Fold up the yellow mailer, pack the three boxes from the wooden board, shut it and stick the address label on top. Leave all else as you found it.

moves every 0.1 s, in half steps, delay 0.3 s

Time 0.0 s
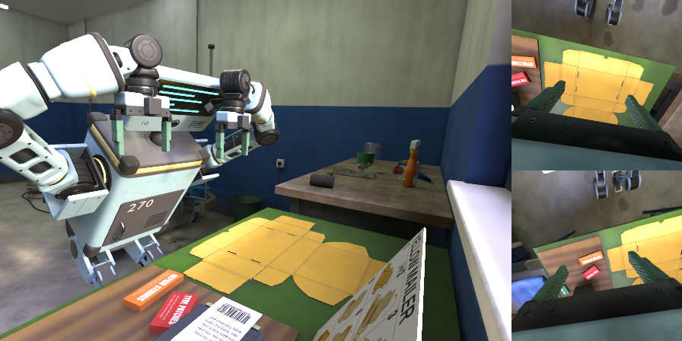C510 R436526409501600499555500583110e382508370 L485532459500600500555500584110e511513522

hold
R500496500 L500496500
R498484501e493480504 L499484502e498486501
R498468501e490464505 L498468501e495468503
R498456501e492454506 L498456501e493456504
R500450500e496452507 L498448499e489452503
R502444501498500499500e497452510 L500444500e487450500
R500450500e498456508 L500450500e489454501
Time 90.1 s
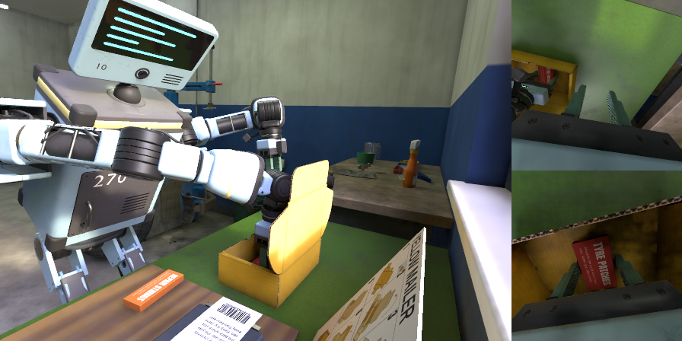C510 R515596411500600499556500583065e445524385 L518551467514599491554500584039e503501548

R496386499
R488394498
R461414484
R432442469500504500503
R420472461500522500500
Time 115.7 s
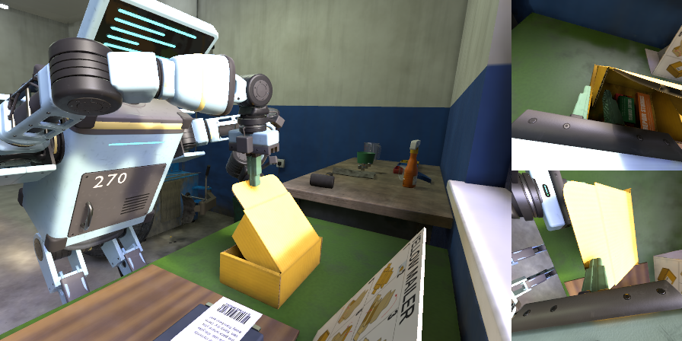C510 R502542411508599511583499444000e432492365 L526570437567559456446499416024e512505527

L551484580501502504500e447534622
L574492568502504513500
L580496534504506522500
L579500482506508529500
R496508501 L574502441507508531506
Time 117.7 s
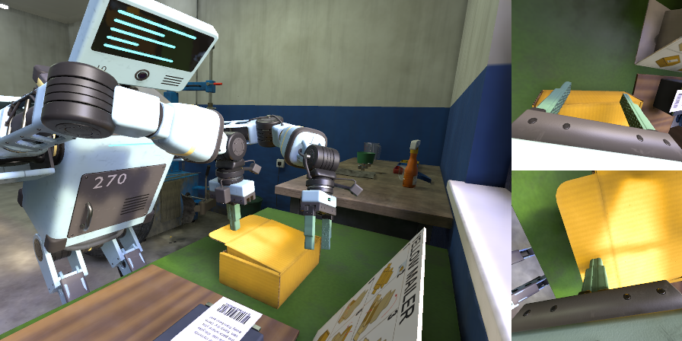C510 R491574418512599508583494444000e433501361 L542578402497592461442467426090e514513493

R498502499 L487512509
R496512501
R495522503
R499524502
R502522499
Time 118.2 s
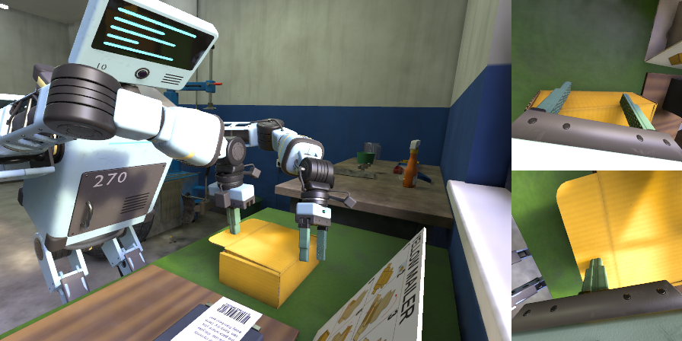C510 R491577419512599508583494445000e433502361 L539586404497592461442467426090e514516494

R505526497
R507530496
R510534495
R510520495501500498500
R502484499498500493500
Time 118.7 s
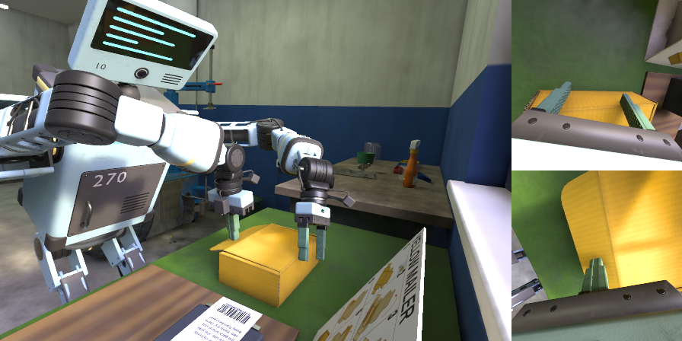C510 R491581419513599507583494445000e434504361 L539586404497592461442467426090e514516495

R494458507495500490500
R484450520491500487500
R466462536491500487500e494450519
R455482547493500489500e500458527
R459504546493500489500e507474531
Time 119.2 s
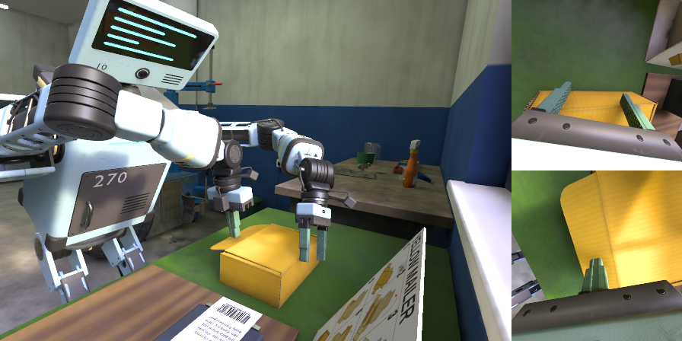C510 R491577419518598504582488445000e433502361 L540586404497592461442467426090e514516495

R476532530493500489500e514492531
R490544514495500490500
R498528506
hold
R500500500 L500500500
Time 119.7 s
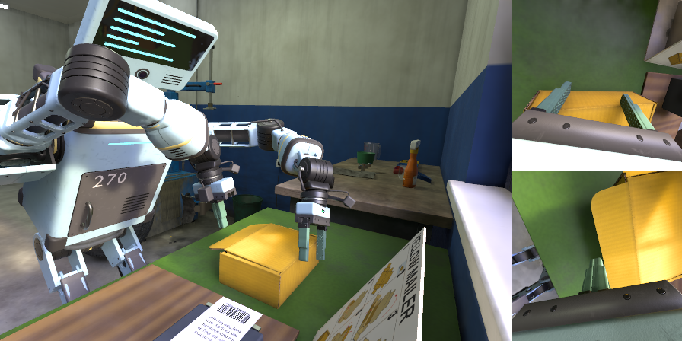C510 R482578429528596497580475446000e434493368 L539586404497592461442467426090e514516495

hold
R501508498
R506526495
R513534491
R524522484
R532504476498500499500
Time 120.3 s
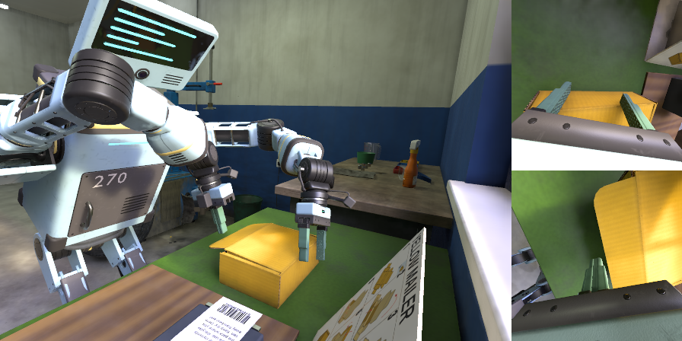C510 R482582429530595497580473446000e435495370 L539586404497592461442467426090e514516495

R535486475
R537474475
R534466477
R534468477
R537476474
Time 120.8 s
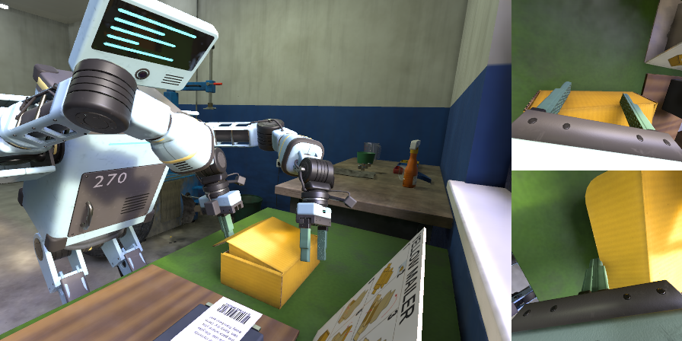C510 R489584425529596497580474447000e436498368 L540586404498592461443467425090e514516495

R542484473e499500498
R542492471e502504501
R526490483
R485478510
R453460532
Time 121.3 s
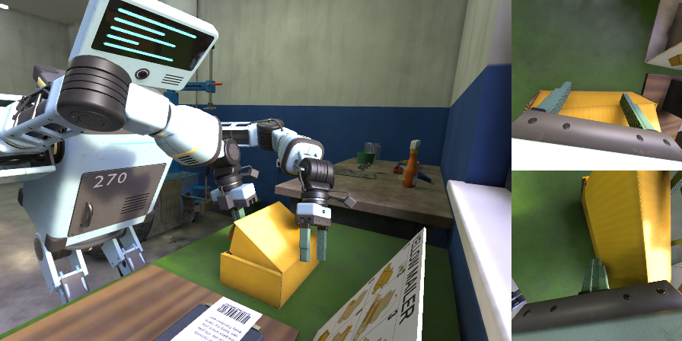C510 R498578419529596496580474447000e435498367 L540586404498592461442467425090e514516495

R446444534
R458432527
R476420516
R498426501502498501519e480464498
R520454487505498497500
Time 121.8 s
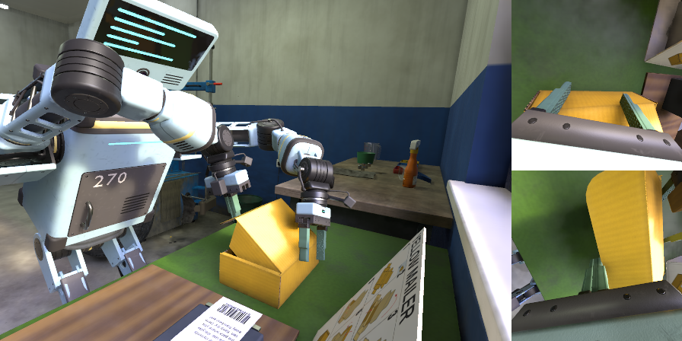C510 R491568423530595496580473447000e433492367 L539586404497592461442467426090e514516495

R538480478507498496534
R544492471507498496500
R546492472507498496525
R546490472508498494500
R537492475506498495500
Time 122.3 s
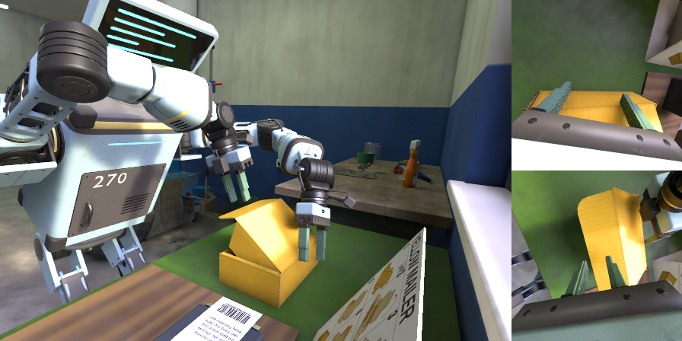C510 R495555421532595500580473447039e429486365 L539586404497592461442467426090e515516495

R519496487503498497500
hold
hold
hold
hold
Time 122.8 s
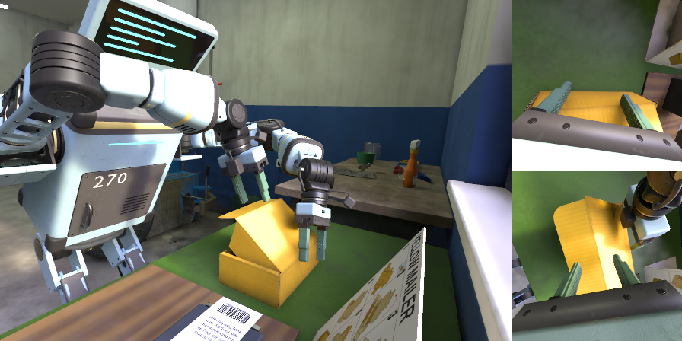C510 R503553415535594506580473447058e429490361 L539586404497592461442467426090e515516495

R498516501
R495532503
R498540501
R505540497
R511540493
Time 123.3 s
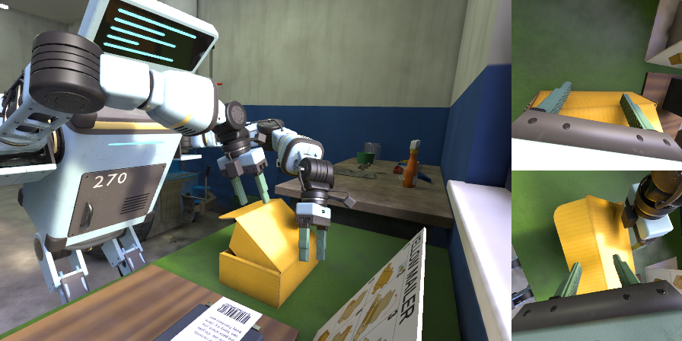C510 R503556416535594506580473447058e429491361 L539586404497592461442467426090e515516495

R518536489
R523530486e509516505
R524526482
R519514487
hold
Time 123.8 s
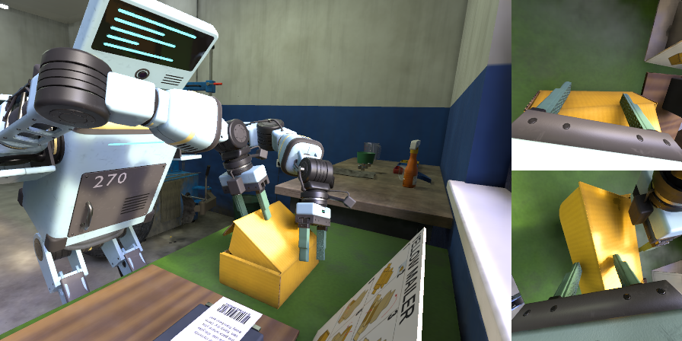C510 R505565414535594506581474447059e431496360 L540586404497592461442467426090e514516495

R503502497
hold
R503502497
R506504495495500494500
R507508496493500489500
R505514497491500487500
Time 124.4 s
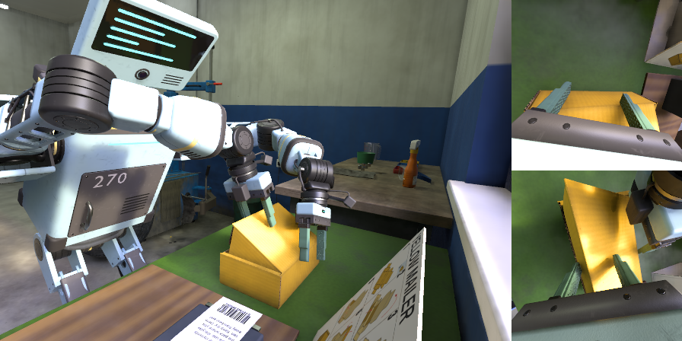C510 R507568412534594506581474447059e432499361 L540586404498592461442467425090e514516495

R500520500490500485500
R498522501490502485500
R495520503491500487513
R492512506501500502500
R487502509511500518525
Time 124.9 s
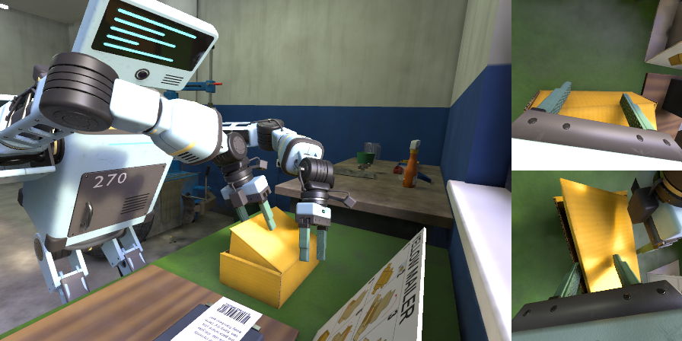C510 R508571412543590500578463449059e432498362 L540586404497592461442467425090e514516495

R485498510517500526500e502514494
R484500512519500529500e503516497
R489508509511500518500
R491520508505500506500
R492528506
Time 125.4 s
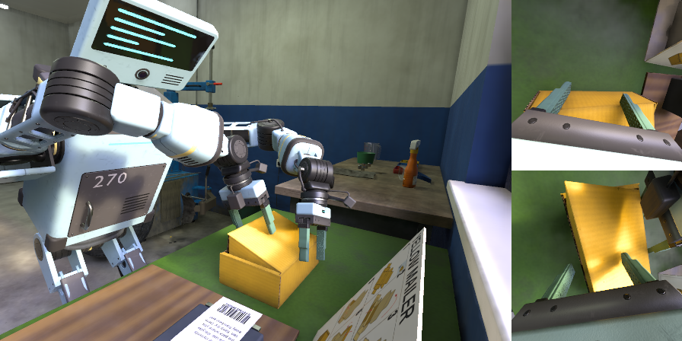C510 R505574414533594506581475447086e432499361 L539586404497592461442467426090e515516495

R495528503
R498522501
R498518501
R498516501
R498516501
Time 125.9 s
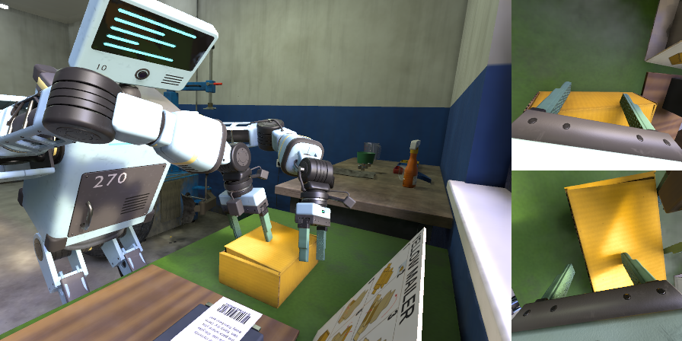C510 R503579416529595510582481446086e433503361 L539586404497592461442467426090e515516495

hold
hold
hold
R498492501 L511458493502500501500
R498476501 L520414489508498500480
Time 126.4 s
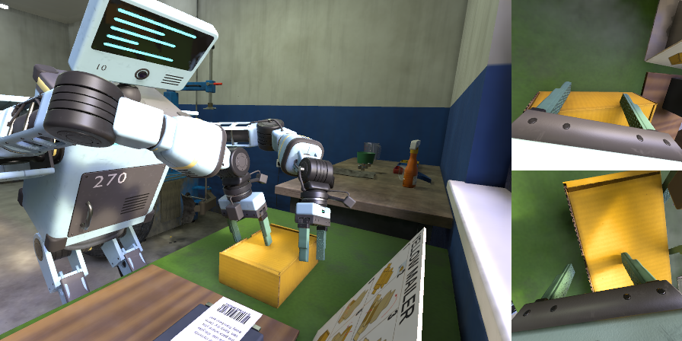C510 R503581416529595510582480446087e434504361 L539586404497592461442467426090e515516495

R498452499499508504500 L515400498521498498500
R497438495494518507500 L504416520534498498464
R498436485491526510500 L497434545540496497500
R500442471488534511493 L496452563540496497478
R503456455486536511500 L497468558534496500500
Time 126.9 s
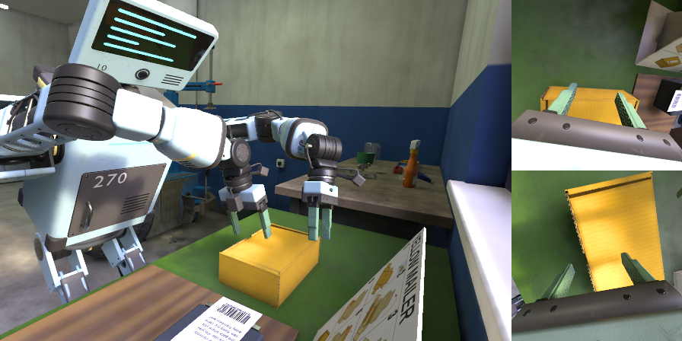C510 R502574416527596508580482443086e433502361 L542570403498596471443475422063e513509490

R504468445486538511488 L498480543525498501500
R504480437486538511500 L498490522513500500500
R505488433486538511493 L500498508504500499500
R505492433487538509500e504488516
R505492433485538508494e504492516
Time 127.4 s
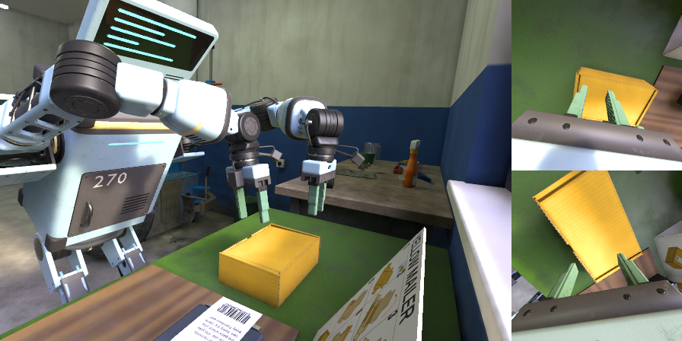C510 R502562405518598490559481422073e433492366 L541559416499600499445499417034e509499486

R505490433486538506500
R505492433486538506493
R505492433486536504500
R505492433486536504494
R505492433487538502500
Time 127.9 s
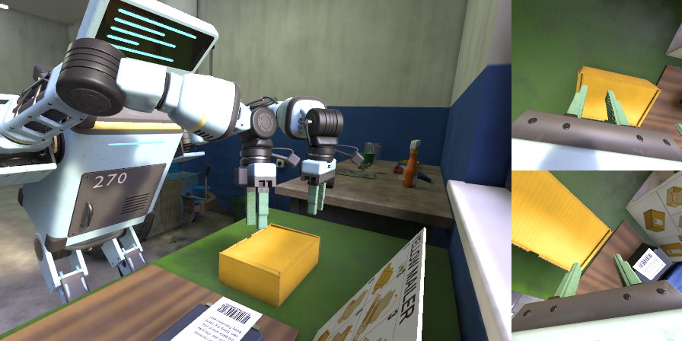C510 R504559387504597474530474408054e433491369 L541559417500600500445500417034e509498486

R505494435487538502494
R501498434485538500500
R495502432485536500500
R488510434486536498500
R483518437486536498500
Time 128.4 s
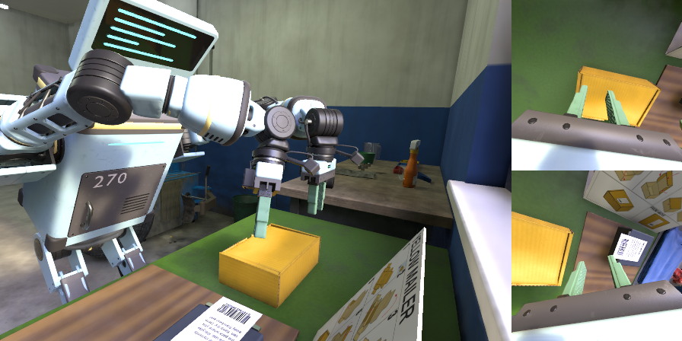C510 R505557369489593464498464407041e436494372 L541559417500600500445500417034e509498486

R478526441485536495500
R474530448487534496500
R477526460489528497500e494520477
R483520474491520495500
R491512487497510497500
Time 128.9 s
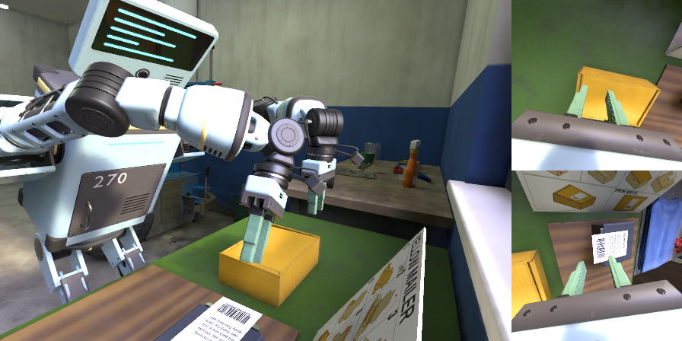C510 R500561352478588458467453418041e437499370 L541559417500600500445500417034e509498486

R497502497498504499500
hold
hold
R500510500
R502522501
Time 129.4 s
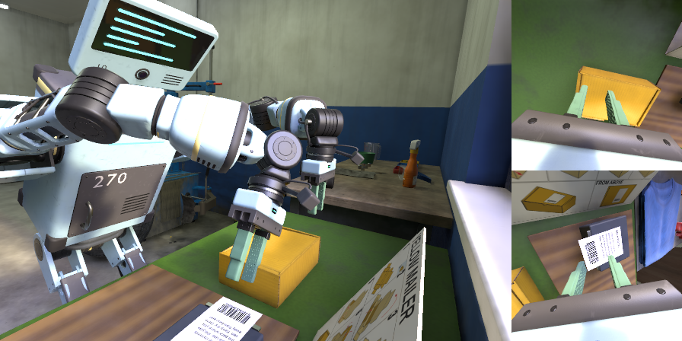C510 R497565347475586457455450426041e436502366 L541559417500600500445500417034e509498486

R502538501500502500500
R502546501
R498546493500502500500
R494538486
R489522480e492516479
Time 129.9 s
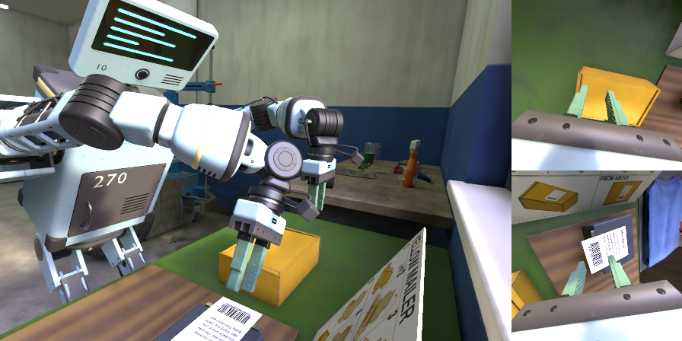C510 R497571347474586457455450427041e437505367 L541559417500600500445500417034e509498486

R487506481e487508473
R490486485500502500500
R494476492500502500483
R497478495
R501486502500500500467
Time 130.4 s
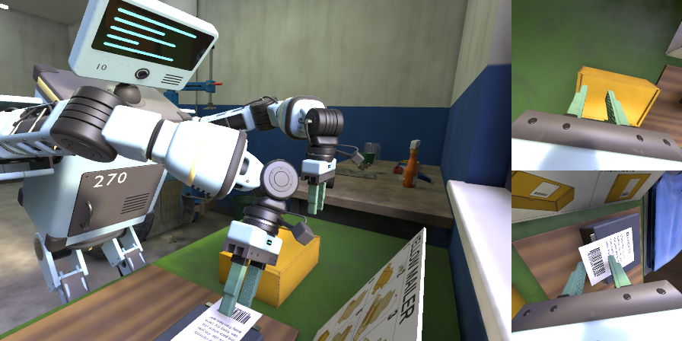C510 R495577343474586457454450427042e436510363 L541559417500600500445500417034e509498486

R506494508
R507500512
R508504515
R505498510
R505474510507500496500
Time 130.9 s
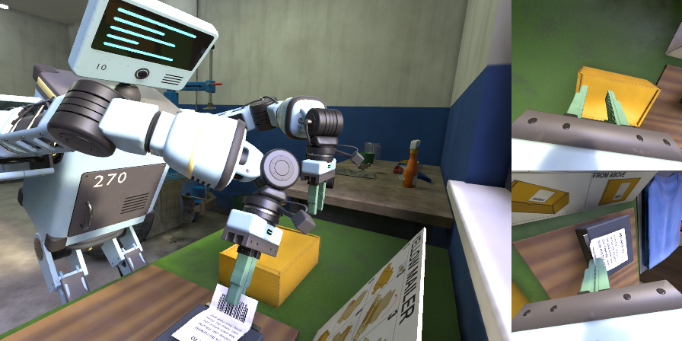C510 R495572343473586457453449427000e435507363 L541559417500600500445500417034e509498486

R507444511512500493500
R506426508513500491500
R504426507513500491500
R505428506513500491500
R505434506513500491500
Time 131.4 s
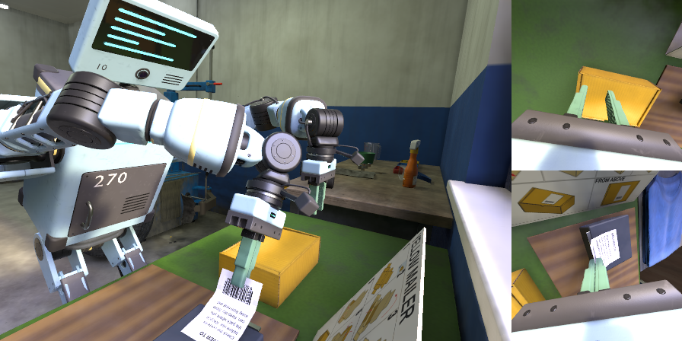C510 R497564346476589462453455424000e435504363 L541559417500600500445500417034e509498486

R503458505
hold
R500500500502500501500
hold
hold
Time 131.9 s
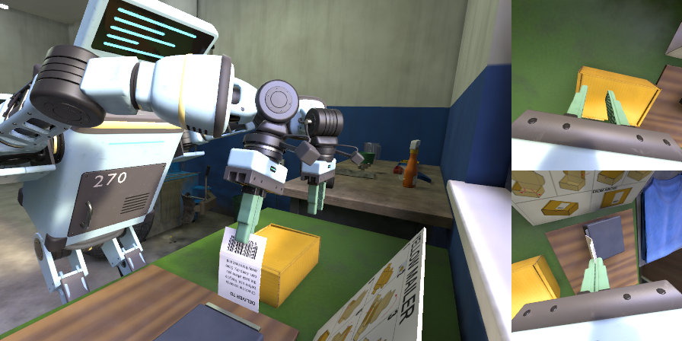C510 R497549348482594470450465421000e431496360 L541559417500600500445500417034e509498486

R502498513505490497500
R507496531512478495500
R510494551517464491500
R514492567522452490500
R514492573523446494500
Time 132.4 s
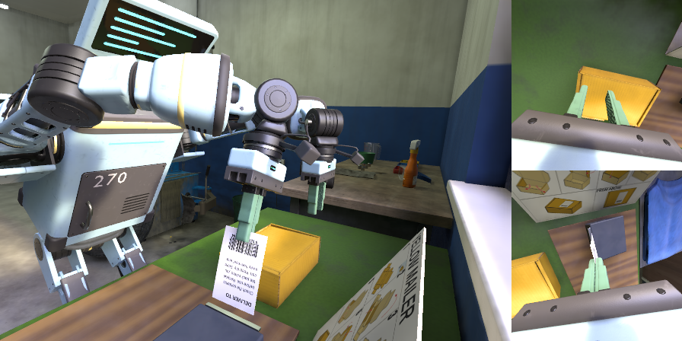C510 R498549349485595472454469417000e430495360 L541559417500600500445500417034e509498486

R516496578518442497500
R516500578506442500500e509494517
R516502580496442499500
R515506577486444498500
R514510571477448493500
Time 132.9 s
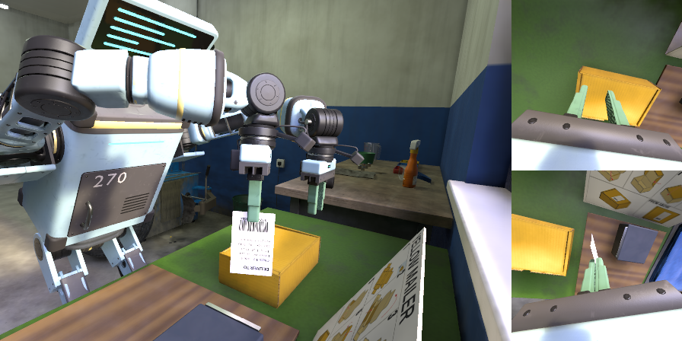C510 R502547368500599485496485401000e427494357 L541559417500600500445500417034e509498486

R514512565470452489500
R513512562465456483500
R510514557462460480500
R509516553461462476500
R510516549462462472500
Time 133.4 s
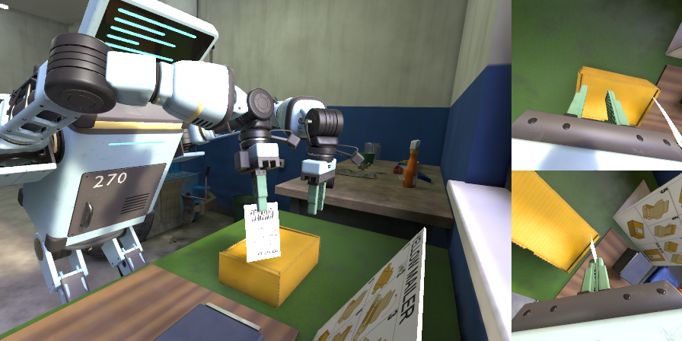C510 R506550387516594469541465416000e431490365 L541559417500600500445500417034e509498486

R510516549465464469500
R509518547467466465500
R508518544469468464500
R506512535478474470500e514516517
R505508526483480478500e513522506
